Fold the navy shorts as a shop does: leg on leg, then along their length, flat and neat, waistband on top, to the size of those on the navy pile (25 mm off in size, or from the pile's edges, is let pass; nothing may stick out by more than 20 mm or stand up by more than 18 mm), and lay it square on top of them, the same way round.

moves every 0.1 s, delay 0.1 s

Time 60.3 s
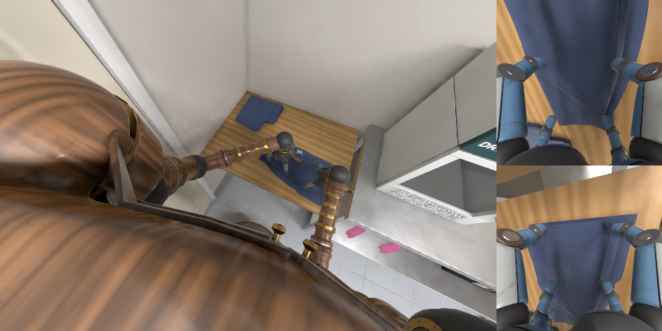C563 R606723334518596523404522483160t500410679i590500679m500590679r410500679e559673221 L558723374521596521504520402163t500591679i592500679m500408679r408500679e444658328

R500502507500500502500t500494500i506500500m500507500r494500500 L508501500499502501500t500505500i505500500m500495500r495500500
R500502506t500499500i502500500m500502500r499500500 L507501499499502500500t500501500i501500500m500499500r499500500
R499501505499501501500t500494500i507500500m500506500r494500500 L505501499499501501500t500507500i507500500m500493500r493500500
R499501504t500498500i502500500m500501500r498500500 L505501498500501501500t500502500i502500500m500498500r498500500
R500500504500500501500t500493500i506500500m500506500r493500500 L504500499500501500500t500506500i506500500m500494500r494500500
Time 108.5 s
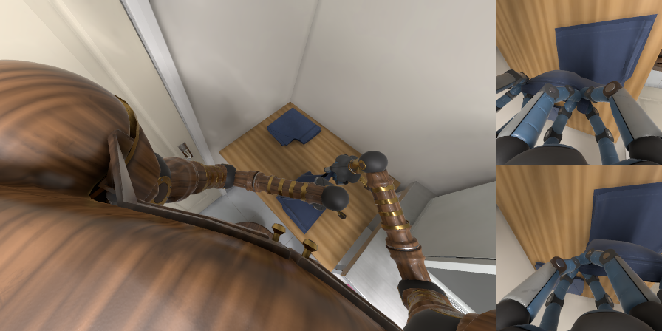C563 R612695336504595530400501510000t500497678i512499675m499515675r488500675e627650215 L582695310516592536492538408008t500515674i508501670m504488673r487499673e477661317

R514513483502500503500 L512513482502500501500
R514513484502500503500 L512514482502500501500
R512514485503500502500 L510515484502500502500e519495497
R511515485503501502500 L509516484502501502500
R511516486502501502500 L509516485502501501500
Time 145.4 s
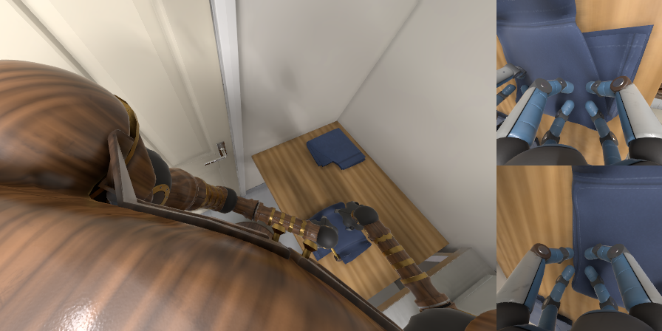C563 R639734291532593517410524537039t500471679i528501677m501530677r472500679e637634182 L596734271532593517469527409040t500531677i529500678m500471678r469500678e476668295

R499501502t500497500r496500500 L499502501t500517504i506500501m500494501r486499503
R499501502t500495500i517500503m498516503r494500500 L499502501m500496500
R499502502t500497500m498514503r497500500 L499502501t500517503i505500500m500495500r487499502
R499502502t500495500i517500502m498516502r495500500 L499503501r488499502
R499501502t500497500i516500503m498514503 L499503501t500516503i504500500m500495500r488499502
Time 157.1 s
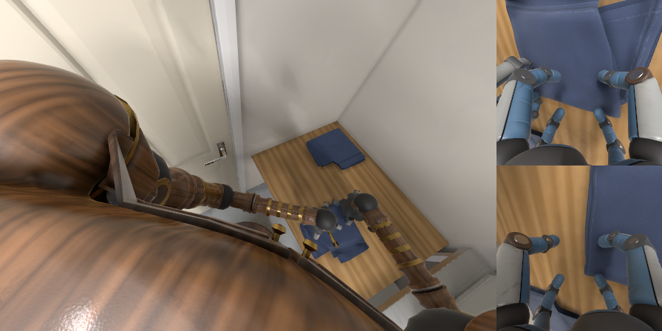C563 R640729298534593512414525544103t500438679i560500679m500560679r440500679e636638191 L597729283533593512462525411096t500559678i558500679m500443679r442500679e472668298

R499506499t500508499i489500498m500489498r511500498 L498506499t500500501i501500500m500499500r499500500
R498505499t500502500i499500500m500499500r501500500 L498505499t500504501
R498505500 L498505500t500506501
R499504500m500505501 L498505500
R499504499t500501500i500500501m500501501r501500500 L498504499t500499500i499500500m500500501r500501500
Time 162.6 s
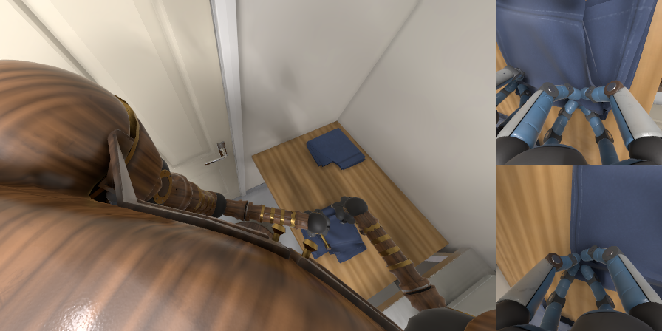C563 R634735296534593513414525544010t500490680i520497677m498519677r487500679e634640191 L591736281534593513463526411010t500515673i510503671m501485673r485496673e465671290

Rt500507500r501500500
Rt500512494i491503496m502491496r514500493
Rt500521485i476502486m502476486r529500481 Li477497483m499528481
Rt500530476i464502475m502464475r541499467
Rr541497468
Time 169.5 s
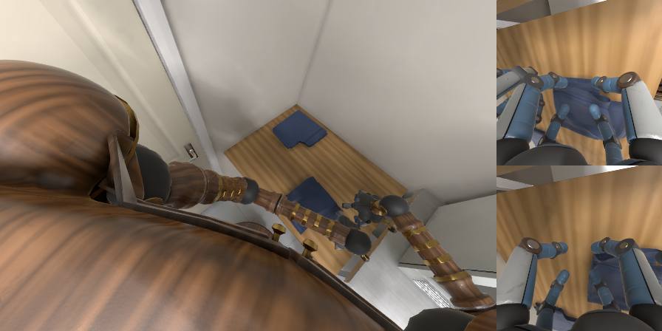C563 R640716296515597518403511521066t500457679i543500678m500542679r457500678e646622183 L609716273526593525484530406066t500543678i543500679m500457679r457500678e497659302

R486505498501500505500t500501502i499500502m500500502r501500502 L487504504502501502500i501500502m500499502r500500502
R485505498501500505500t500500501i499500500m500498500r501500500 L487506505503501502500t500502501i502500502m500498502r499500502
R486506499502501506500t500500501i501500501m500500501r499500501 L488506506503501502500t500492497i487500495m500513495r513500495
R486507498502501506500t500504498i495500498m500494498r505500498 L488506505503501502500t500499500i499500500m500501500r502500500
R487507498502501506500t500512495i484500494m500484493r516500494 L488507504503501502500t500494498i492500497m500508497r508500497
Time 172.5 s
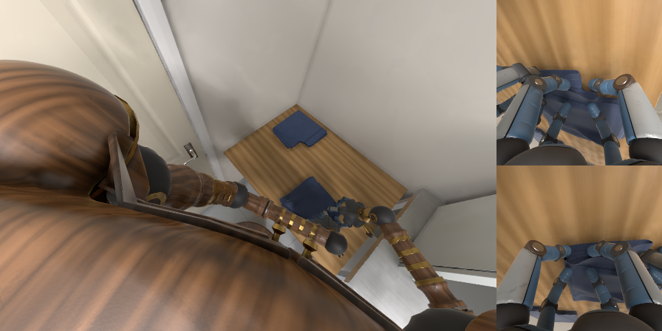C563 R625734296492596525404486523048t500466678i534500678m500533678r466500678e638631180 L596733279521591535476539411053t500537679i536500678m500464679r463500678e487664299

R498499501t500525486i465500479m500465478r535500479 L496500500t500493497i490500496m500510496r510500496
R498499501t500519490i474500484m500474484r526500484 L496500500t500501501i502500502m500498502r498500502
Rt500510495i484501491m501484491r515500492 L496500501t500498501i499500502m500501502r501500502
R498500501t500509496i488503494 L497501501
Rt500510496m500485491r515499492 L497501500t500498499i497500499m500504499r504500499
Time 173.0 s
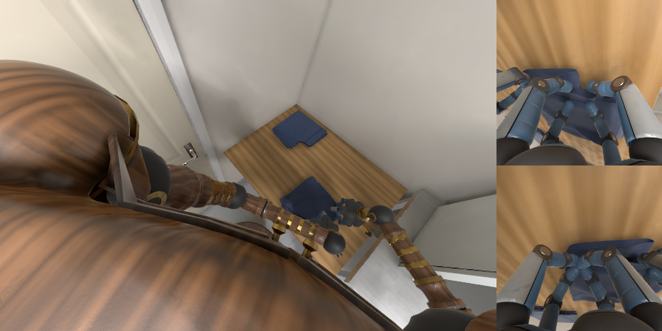C563 R625734296492596525404486523005t500485670i507498666m500510668r490501668e638632181 L595734279521591534476539411042t500531679i531500679m500470679r469500679e485665298

R498499501t500511495i488502493m500484490r516499491 L496500500t500488495i482500492m500518492r517500492
R498499501t500512494i487502492m500483489 L496500501t500496500i496500500m500504500r504500500
Rt500513493i485502491m499481488r518499489 L496501501
R498500501i485502490 Lt500501503i503500504m500496504r497500504
Rt500515491i483502488m499479485r520499486 L497500500t500498500i497500499m500503499r503500499
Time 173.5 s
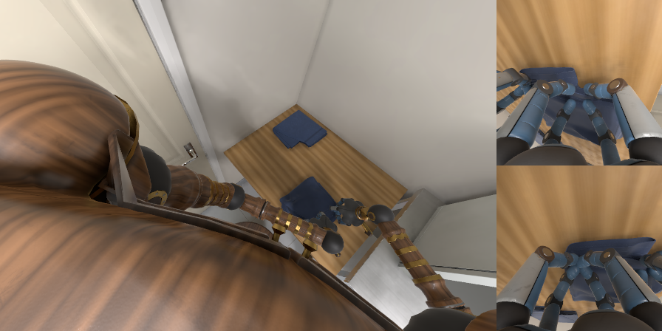C563 R624734297492596525404486523005t500486672i507498668m501510670r490501670e638632181 L593734280521592535476539411030t500526678i525500678m500476678r476500678e483666298

R498499501m499478485 L496500501t500486493i479500489m500521488r520500489
R498499501t500516490i482502487r521499485 L496500501t500476486i466500478m500535478r533500479
L496500500t500477485i468500477m500532477r532500477
R498500500m499477484r522499485 Lt500484490i478499484m500523484r524500483
R498500501m499477483 L497501500
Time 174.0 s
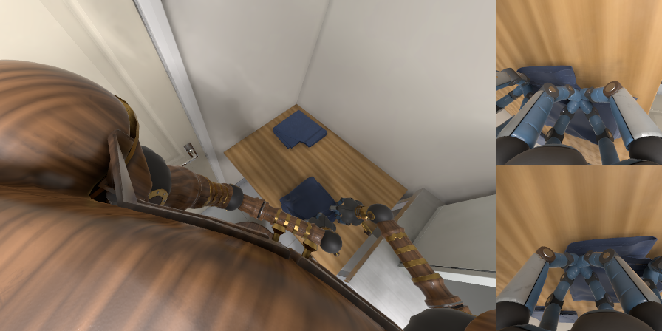C563 R624734297492596525404486523004t500486673i507498669m501510671r490501670e638632182 L592735280521592534476539411002t500513673i508502670m500492670r489500671e482666297

R498500501t500516489i481502486 L496501501
R498501501t500517489m499476483r522499484 L496501501t500484489m500523483r525500482
L497501500i478498484
hold
Rr523499484
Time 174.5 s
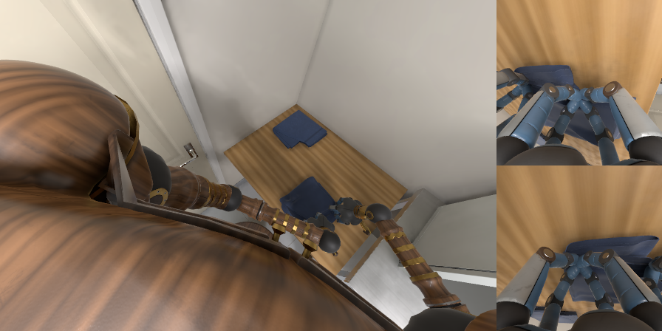C563 R623735298492596525404486523004t500486674i506498669m501510672r490501671e638633183 L591736280521591535476539411002t500514673i508502670m500492671r489500672e480667296

Ri481502486m499476482
Rr523499483
Rt500518489
Rm499475482
Rt500518488i480502485
Rr524499482
Rm499474481
hold
Rt500518488
hold
R499498500 L499498500e504497504
R500496500 L499496500e505497505
R500495500 L500495500
R500495500 L501495499
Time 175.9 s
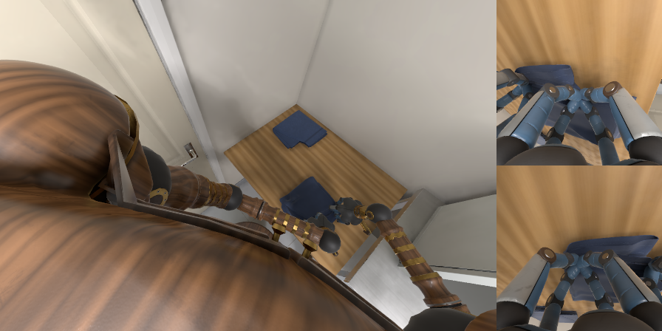C563 R624735298492596525404486524004t500487674i506498670m501510672r490502672e638633183 L591735281521591535476539411002t500514673i508502670m500492671r489500672e481667297

R501495500 L502494498
R501496500 L503495498
R502496501 L504495499
R503496501 L505496499
R503497500 L505497499
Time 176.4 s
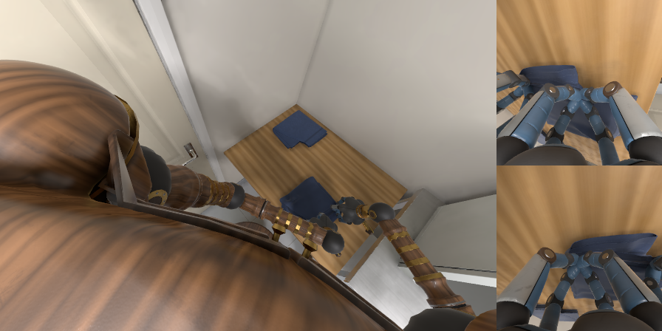C563 R625733299492596525404486523004t500487674i506498670m501510672r490501672e639631183 L593733280521591535476539411002t500514673i508502670m500492671r489500672e484665298

R502497500 L504497499
L502498499
R499499500
hold
R499499500
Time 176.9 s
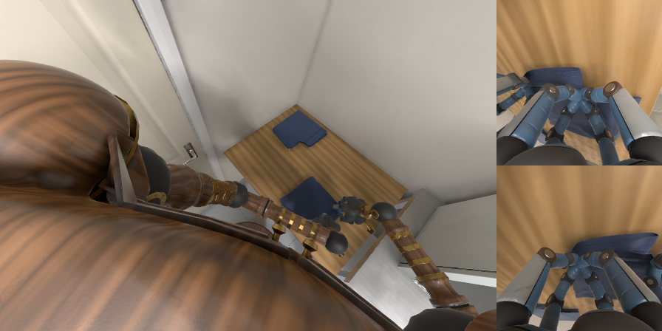C563 R626732299492596525404486523004t500487674i506498670m501510672r490501672e640631183 L596732280521591535476539411002t500514673i508502670m500492671r489500672e486664299

hold
R500498500 L501498499
R502497499500499500500 L503497498
R504497499 L504497498501499500500
R505497499500499500500 L505497498
R505497498 L505497497500499499500
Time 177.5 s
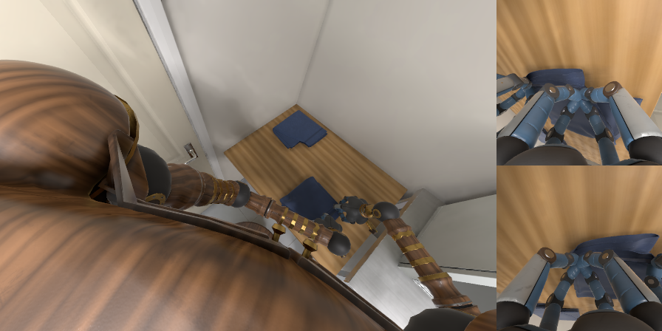C563 R628731299491596525404485522004t500487674i506498670m501510672r490501672e641630183 L598731279520591536476540411002t500514673i508502670m500492671r489500672e489664299

R505498498500499500500 L505498497
R504498498 L506499497500499500500
R504499498500499500500 L506499497500498500500
R505500498500499500500 L506500496
R505501498500499500500 L505501496499499500500
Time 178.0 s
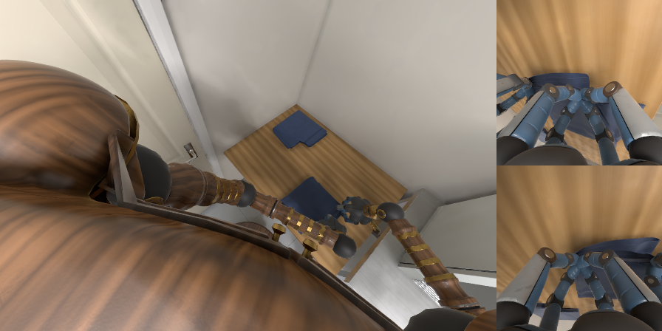C563 R631731298490596524403485520004t500487674i506498670m501510672r490501672e642627183 L602731277520591536479540411002t500514673i508502670m500492671r489500672e495661299

R504501498 L505501496
R503501498500499500500 L504501496500499499500
R502502498 L503502496
R502502498500499499500 L502502497
L501501498
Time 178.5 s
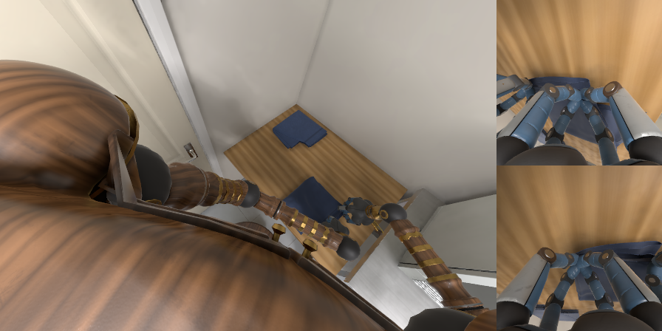C563 R634732297490597524403485519004t500487674i506498670m501510672r490501672e643627183 L604732275519591536480540410002t500514673i508502670m500492671r489500672e498660298

hold
hold
R499499498 L500499499
R500500497 L501500497
R501501496 L502500495
R502501495 L502500494
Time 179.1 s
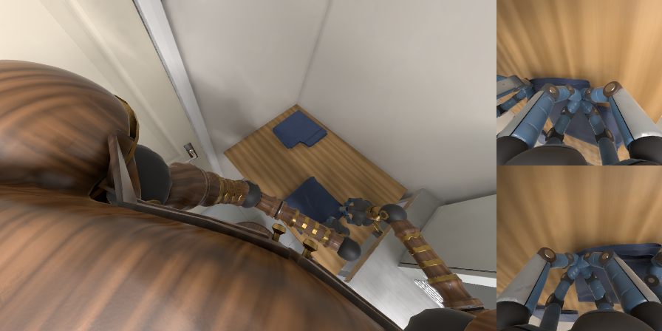C563 R634733296490597524403486518004t500487674i506498670m501510672r490501672e643626182 L605733275520591536480539410002t500514673i508502670m500492671r489500672e500659298

R501501495 L502501495
R501501496 L502502496
R501502496e497502498 L502502496
R500502497 L501502496
R500502497 L501502497
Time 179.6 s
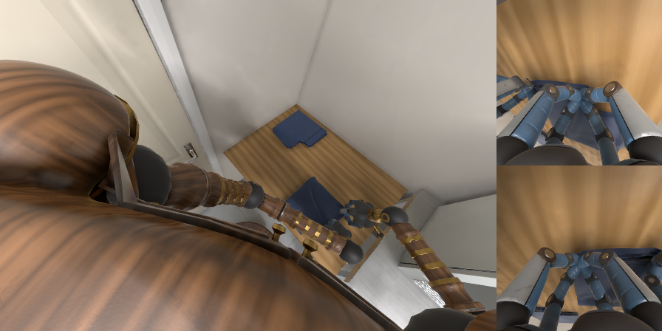C563 R635734294490597524403486519004t500487674i506498670m501510672r490501672e642626181 L607734272520591536480540410002t500514673i508502670m500492671r489500672e502658297

R500503497 L501502497
R500503498 L501501497
L500501498
R500499498m499475481r524499483 L500499499
R500497497t500517488i481502486m499475482r523499483 L500497498t500485490i481498486m500521485r523500484
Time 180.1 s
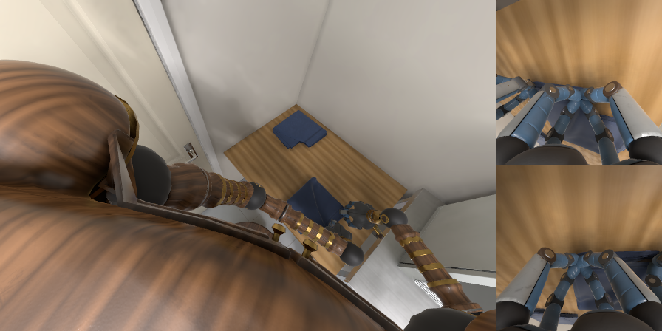C563 R636736293490597524403486518004t500487674i506498670m501510672r490501672e641627180 L608735271520591536480540410002t500514673i508502670m500492671r489500672e504658296

R500496497t500512493i488502493m499483489r516499490 L500496497t500489494i486498491m500516490r518500489
R500496498t500499500i505502503m499500500r499499501 L500496498500499500500t500490494i488498492m500514491r516500490
R500496498t500490504i517502508m499513505r487499506 L500496498t500495497i494498497m500508496r510500495e508496502
R501496498t500490504i517502508m499513506r485499507 L500497498500500500500t500504502i507498504m500494503r497500502
R501496498t500488504i516501506m500514505r483499506 L500497498t500513504i518498507m500483506r485500505
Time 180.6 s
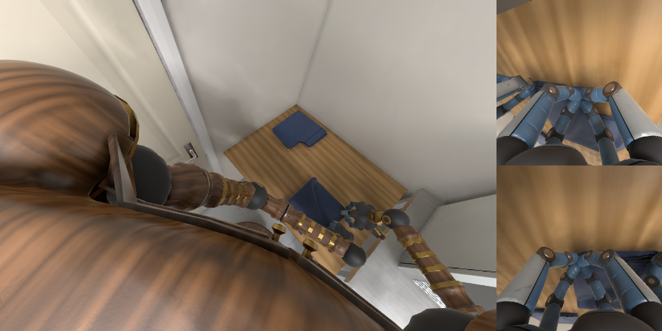C563 R637734292490597524403486519012t500483676i511499673m500514675r487501674e642626179 L609734270519591536481540410004t500514674i509502671m500491672r489500673e505657296

R500496498t500495501i507500502m500506502r493499502 L500496497t500511504i516498507m500485506r486500506
R499496498t500494500i508500501m500507500r493500500 L500496497t500512503i516499504m500484504r483500504
R500496498t500499500i503500500m500502500r499500500 L500496498t500504501i506499502m500493502r493500502
R501496497t500494500i507500500m500507500r494500500 L500496499t500507500i508500500m500491500r492500500
R500496498 L500496498i506500500m500494500
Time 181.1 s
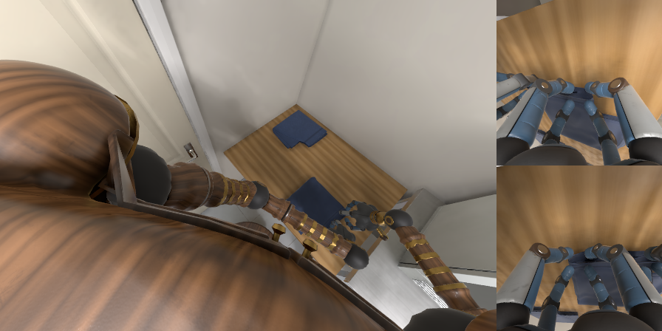C563 R637733291490597524403486519038t500471679i529500679m500528679r471500679e642625178 L610732269519591536481540410038t500529679i528500679m500472679r471500679e506656296

R500496499 L500496498
R500495499r498500500 L499495499r498500500
R500491500t500499500i501500500m500501500r498500500 L499492499t500501500
R500488500i501500500m500501500r499500500 L498488499
R500486500 L498486499
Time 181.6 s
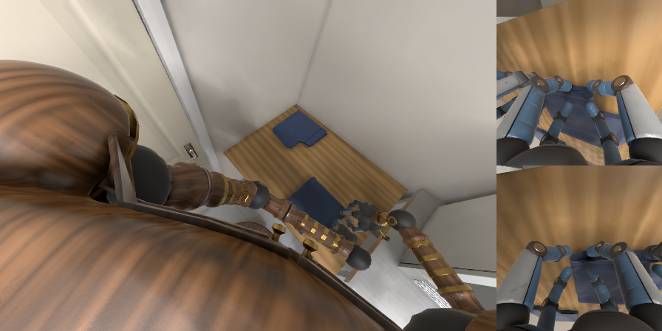C563 R638730291490597524403486519048t500466679i534500679m500534679r466500679e643623177 L610730268519591536481539410048t500534679i534500679m500466679r466500679e507656296

R501485500i501500500m500501500r499500500 L498486498i501500500m500499500r499500500
R501485500 L499485498
R501485500 L499485498
R501486501 L499486498
R500488501t500499500i501500500m500501500r499500500 L498488498t500501500i501500500m500499500r499500500
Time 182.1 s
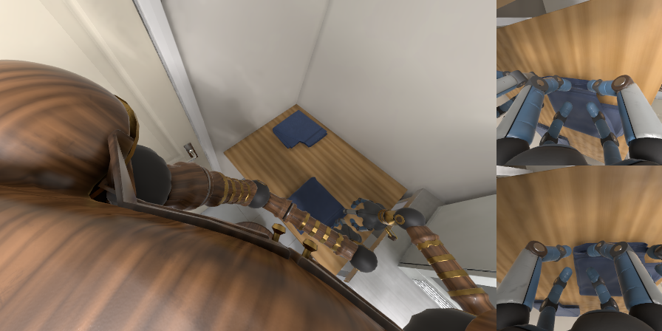C563 R640722291491597524403486519050t500465679i535500679m500535679r465500679e646618176 L610721268519591536481539410050t500535679i535500679m500465679r465500679e507655297

R500491500 L498491499
R500493499 L499494499
L499496500
hold
hold
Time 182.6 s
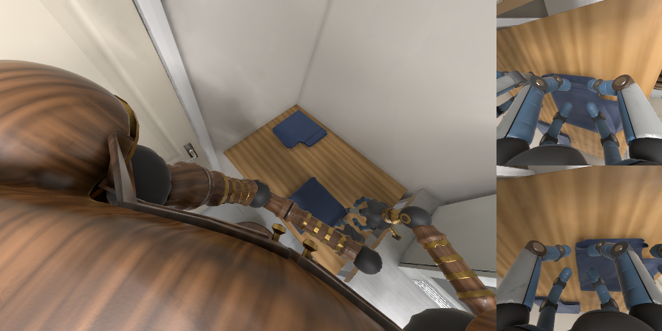C563 R640718291490597524403486519051t500465679i535500679m500535679r464500679e646617175 L610718267519591536481539410051t500535679i535500679m500464679r464500679e508655297

hold
B501501505
B504506518
B508513535
B511518549
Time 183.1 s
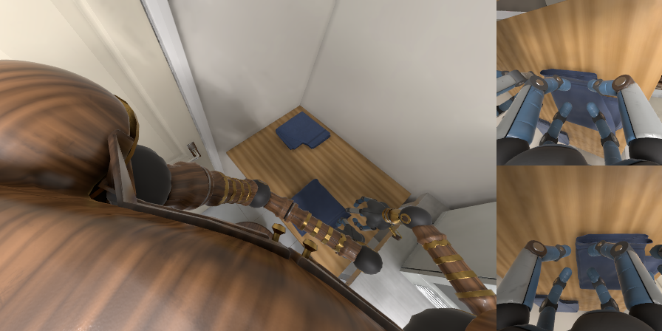C563 R639718292490596525403485518051t500465679i536500679m500535679r464500679e645617178 L609718269519591537481540410051t500535679i536500679m500464679r464500679e506655300

B513520556
B513520555
R499499498500500500500 B510517546
B506511530
B502504512
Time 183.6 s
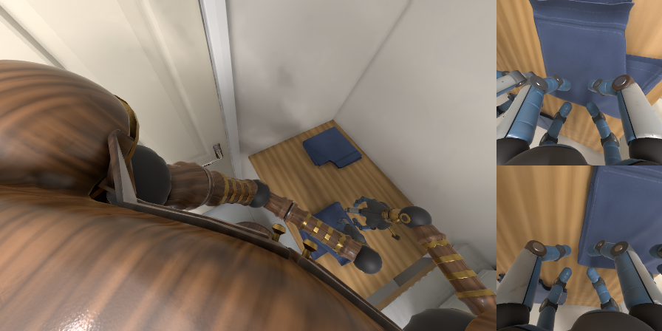C564 R640718290490597524403486518052t500465679i536500679m500535679r464500679e647617171 L610717266519591535481539410051t500535679i536500679m500464679r464500679e509655294

hold
hold
L499500501
hold
hold
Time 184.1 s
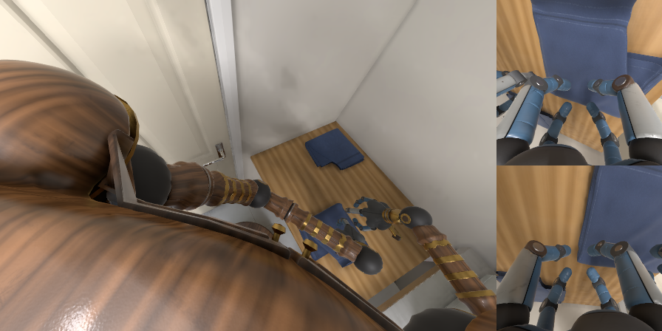C563 R640718291490596524403485518052t500465679i536500679m500536679r464500679e646617176 L610718268519591536481540410051t500535679i536500679m500464679r464500679e507655298

hold
hold
hold
hold
hold
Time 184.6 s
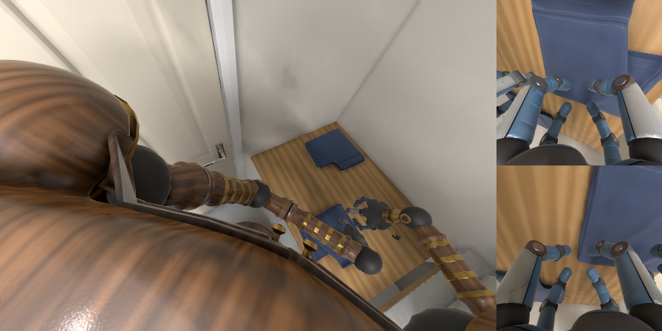C563 R640718291490596524403485518052t500465679i536500679m500536679r464500679e646617175 L610718267519591536481540410051t500535679i536500679m500464679r464500679e508655297

Le505495505
Le508493509
hold
hold
hold
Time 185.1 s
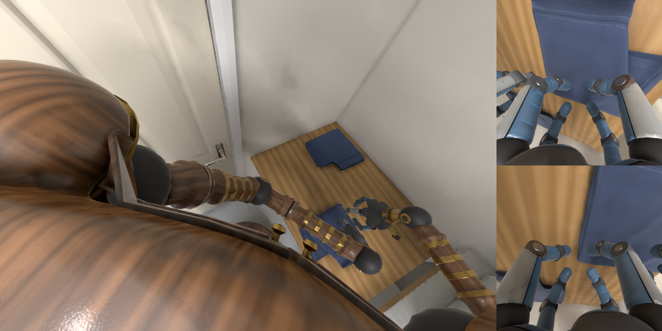C563 R640718291490597524403485518052t500465679i536500679m500536679r464500679e646617175 L610718267519591536481540410051t500535679i536500679m500464679r464500679e509654300

R498499501500501498500t500497500i503500500m500503500r497500500 L496499500t500503500i503500500m500497500r497500500
R497499502499501497500r498500500 L493499501499501499500
R496498503499501497500t500495500i505500500m500505500r495500500 L491499501498501499500t500505500i505500500m500495500r495500500
R496498504499502496500t500498500i502500500m500502500r498500500 L491499502498501499500t500503500i503500500m500497500r497500500
R497499503499502495500t500495500i505500500m500505500r495500500 L490500502498501499500t500505500i505500500m500495500r495500500
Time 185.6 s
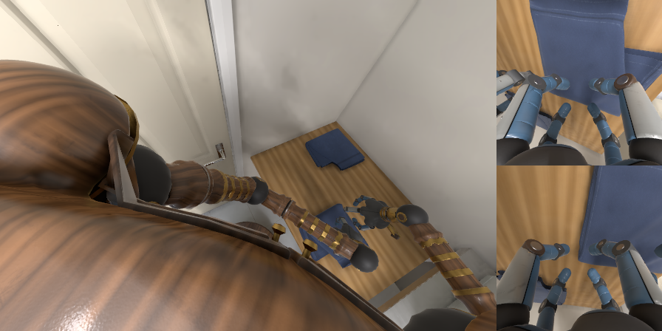C563 R639718292494597523403489520060t500460679i539500679m500539679r461500679e646618176 L607717268521592534480538410060t500540679i539500679m500461679r460500679e506655301

R497500503499502495500t500498500i502500500m500503500r498500500 L490500503498502499500t500503500i503500500m500497500r497500500
R497500504499502495500t500495500i506500500m500506500r494500500 L490499503498502498500t500505500i505500500m500495500r495500500
R496499505498502494500t500498500i502500500m500502500r498500500 L489499504497501498500t500502500i503500500m500497500r497500500
R495499505498502494500t500494500i506500500m500506500r494500500 L488500505497502499500t500505500i506500500m500495500r495500500e484505505
R496499505498502494500t500498500i502500500m500502500r498500500 L488500506498502499500t500502500i503500500m500497500r497500500
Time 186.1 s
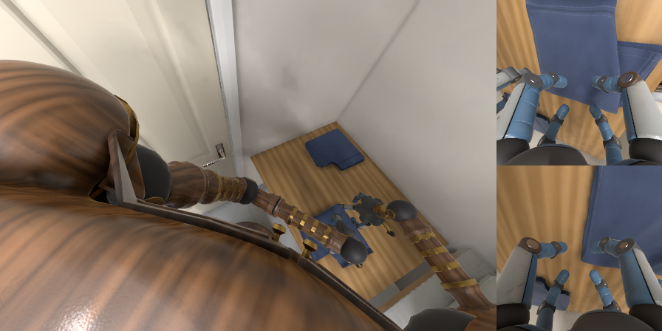C563 R639718295505598521403500524070t500455679i544500679m500545679r456500679e646621180 L602717269524593528478534408071t500545679i545500679m500455679r455500679e497660302

R497499506498503493500t500494500i506500500m500506500r494500500 L489499507498501498500t500505500i506500500m500494500r494500500
R495499506499503493500t500498500i502500500m500502500r498500500 L489500507497501498500t500503500i503500500m500497500r497500500
R494500507499502493500t500494500i507500500m500506500r493500500 L488500508497502498500t500506500i506500500m500494500r494500500
R496501508498502493500t500498500i502500500m500502500r498500500 L486501510497503498500t500503500i502500500m500497500r498500500
R495502509498503493500t500494500i507500500m500507500r493500500 L486504513496503498500t500505500i505500500m500494500r494500500e474508498
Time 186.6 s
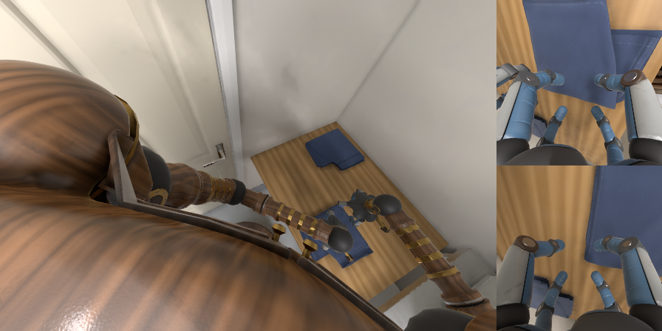C563 R638719298519597517405513529085t500448679i552500679m500552679r448500679e645626188 L596718274529593521475529408086t500553679i553500679m500447679r447500679e481665302

R495504509498503493500t500499500i502500500m500502500r498500500 L486505515496502498500t500502500i503500500m500497500r497500500
R495505509498503493500t500494500i507500500m500507500r493500500 L487506514496502498500t500505500i506500500m500494500r494500500
R496505507499503493500t500498500i502500500m500502500r498500500 L489507511497502498500t500502500i503500500m500498500r498500500
R497506504499502493500t500495500i505500500m500505500r495500500 L492507508497502499500t500504500i504500500m500496500r496500500
R497506502499502494500 L494508504498501499500
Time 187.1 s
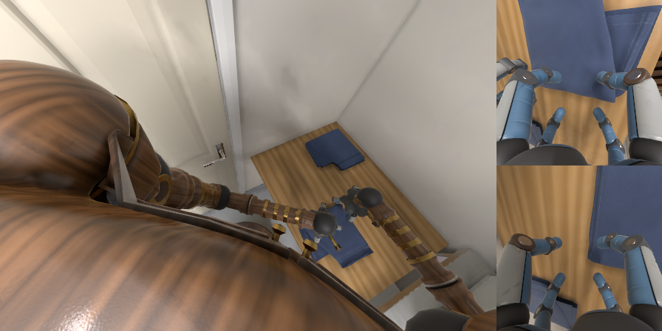C563 R637721302531594513409525533095t500443679i557500679m500557679r443500679e644631195 L591721280533593513472523407096t500558679i558500679m500442679r442500679e469669298

R497507502 L497508501499501499500
R499508500 L498508500
R499509500 L498509500
R498510500 L497510500
R498510500 L498510500
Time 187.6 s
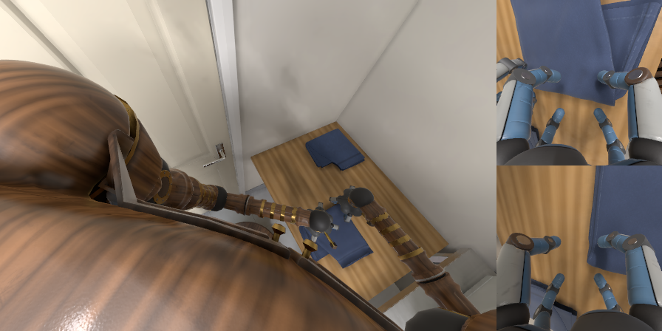C563 R636727303534593512411529534101t500440679i560500679m500560679r440500679e642634199 L590727281534593512471522407100t500560679i560500679m500440679r440500679e465670296

R498509500 L498510500e501500502
R498509499 L498510499e501500502
R499509499 L498509500e501500500
R499508499 L498508500e501500499
R498507499 L498507500e501500500
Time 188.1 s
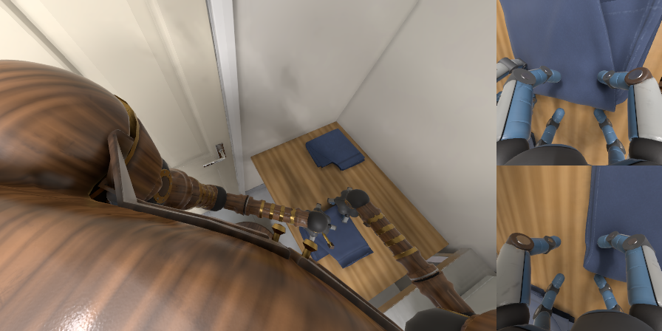C563 R636732303534593512411529534101t500440679i559500679m500560679r440500679e641636200 L590732281534593512471522407100t500559679i560500679m500440679r440500679e465670297

R498504500 L499504499
L499503500t500503501
Ri503502501
Lt500504501
Rt500501500i501502501m500499500r501500500 Lt500502501m500501500r501500500
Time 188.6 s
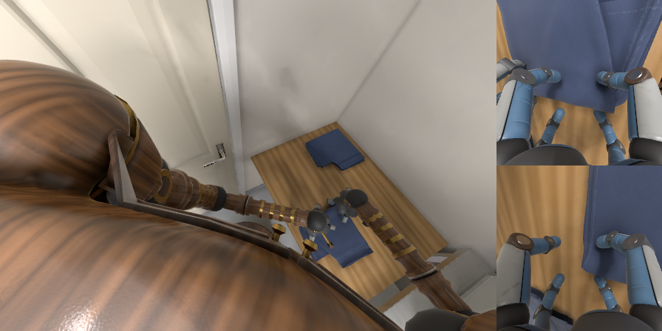C563 R636733303534593511410529534101t500440679i559498678m500560679r440500679e641636201 L591733281534593510471521407098t500558678i560500679m500440679r440500679e465670297

R500502499500500499500t500504499i496502500m500494499r506500499 L499502500501500499500t500498500i495500499m500506499r505500499
R500502498500501499500t500509498i489502498m500487497r513500497 L498503499500501499500t500493499i488500498m500512498r512500498
R499502498500501499500t500517496i478501495m500477494r523500494 L498503499t500486497i477500494m500523494r523500494
R499502498t500517495i477501494m500477493r523500493 L498502499t500484496i477500493m500523493r523500493
R498501498t500496502i507501503m500507503r493500503 L498501498t500488498i485500496m500515496r515500496
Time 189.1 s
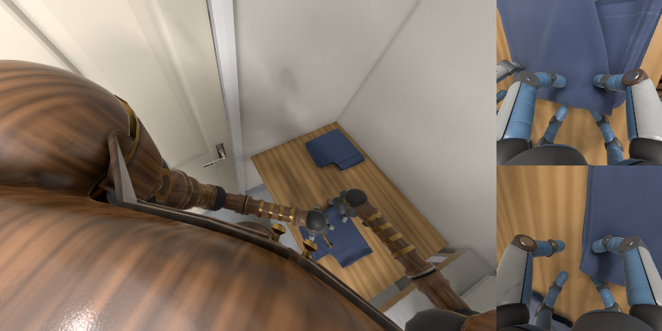C563 R636734302534593509411530534070t500454676i543499675m500542675r457500675e641637201 L590734280535593509471520406070t500547676i543500675m500457675r457500675e464670297

R498499497t500491504i516501506m500514505r486500505 L498500498t500495500i495500500m500505500r505500500
R498499497500500499500i519501506m500516505 L498500498500500499500t500502502i504500503m500496503r496500503
R498500497t500500501i513501504m500503501r497500501 L498500498t500507503i511500505m500489505r489500505
R498501497r501500500 L498500498t500510504i515500505m500485505r485500505
R498502496t500503500i505502502m500498500r503500500 L498500497t500508503i510500503m500490503r490500503
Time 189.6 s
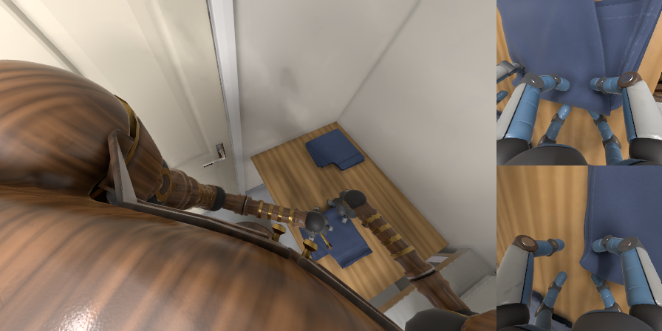C563 R636734301535593509411530534082t500449679i548499678m500551678r449500679e641637200 L590734279535593509471520407067t500543677i544500677m500456678r456500677e464670297

R498502496t500503499i498501500m500497499r504500499 L498501497t500508503
Rt500509497i489501497m501488497r513500497 L498502496500500500500t500504502i499500500m500501500r501500500
R498502497t500517494i478501493m501476492r524500492 Lt500499500i493500498m500507498r507501498
R498501497499500499500t500518494i477501492m500475491r525500491 L498502496t500492498i483500495m500517495r517501495
Rt500518494i476501490m500476490r524500490 L498502497500500499500t500483494i472500489m500529489r529501489
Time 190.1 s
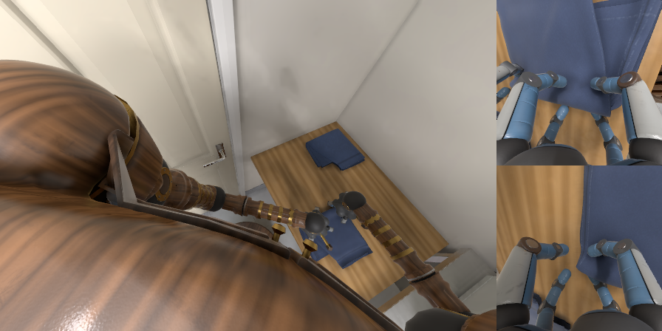C563 R635735300536593508411531534044t500466674i527499672m500529672r471500672e640637200 L589734278535593509471520406061t500539676i541500676m500459677r459500676e463670296

R498499499t500491505i515501507m500513507r486500507 L498501498t500478491i467500485m500534484r533500485
R498500498i525501511m500522511 L498500498t500484493i478500490m500523489r522500490
R498500497t500489506i525501510m501524511r482500508 L498500497499500500500t500494500i493499499m501507499r506500500
Rm500507503 L498500497t500502503i501498503m502498504r495500505
R498501497499500500500i506501503m501499501r501500501 L498500498t500504503i503498503m502496504r493500505
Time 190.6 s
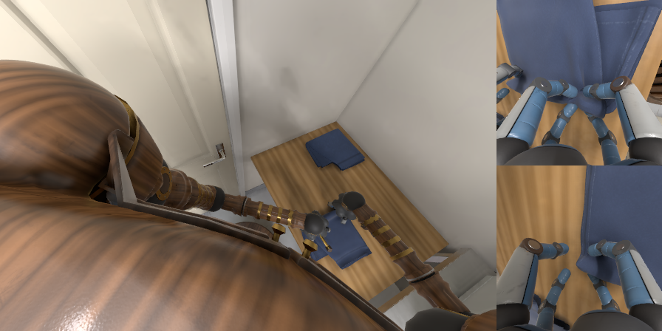C563 R635734299536593508411531534062t500459679i538499678m499541679r460500678e640636199 L589735277536593508471519406025t500524673i521502671m499479671r481499670e463670296

R498502497t500502499i499501500m501496498r503500499 L498500498t500506503i505498503m501494504r492501505
R498502497t500508497i490501497m501487495r511500496 L498500498499500499500t500508504i509499505m501490505r489501506
R498502497499500499500t500516493i480501491m501477489r522500490 L498501497t500509505i512499506m501488506r488501506
R498501497t500517493i479501490m500476489r523500489 Lt500506504i508500504m500492504r492500504
Rt500495504i508501505m500508505r493500505 L497501497t500502502i498500500m500503500r502500500
